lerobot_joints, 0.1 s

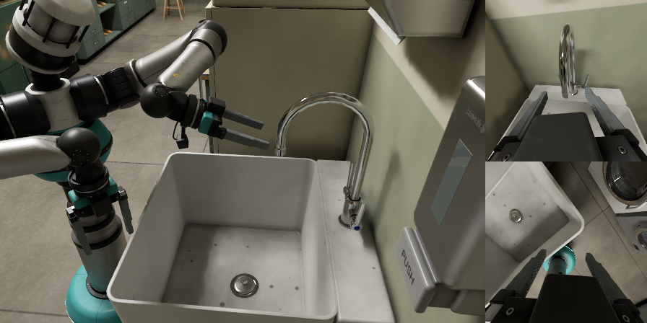R joints 109 29 -99 105 -74 87 -106, 374 -44 409, 0 0 -100, 0 -100 0, 80. L joints 131 42 -120 117 58 -111 115, 460 302 568, 51 76 -40, 83 -56 0, 76. Torso joints 171. Camera 949 -153 971, -63 52 -58, 64 77 0
{"right_j1.pos": 108.8, "right_j2.pos": 29.0, "right_j3.pos": -98.6, "right_j4.pos": 105.0, "right_j5.pos": -74.0, "right_j6.pos": 86.5, "right_j7.pos": -105.7, "right_grip.pos": 100, "left_j1.pos": 131.3, "left_j2.pos": 42.0, "left_j3.pos": -120.0, "left_j4.pos": 117.2, "left_j5.pos": 58.5, "left_j6.pos": -111.2, "left_j7.pos": 115.3, "left_grip.pos": 95, "t1.pos": 171.3}

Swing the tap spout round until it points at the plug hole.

{"right_j1.pos": 108.9, "right_j2.pos": 28.9, "right_j3.pos": -98.6, "right_j4.pos": 104.9, "right_j5.pos": -73.9, "right_j6.pos": 86.6, "right_j7.pos": -105.8, "right_grip.pos": 100, "left_j1.pos": 136.6, "left_j2.pos": 37.4, "left_j3.pos": -123.0, "left_j4.pos": 118.0, "left_j5.pos": 65.5, "left_j6.pos": -110.7, "left_j7.pos": 119.2, "left_grip.pos": 100, "t1.pos": 170.7}
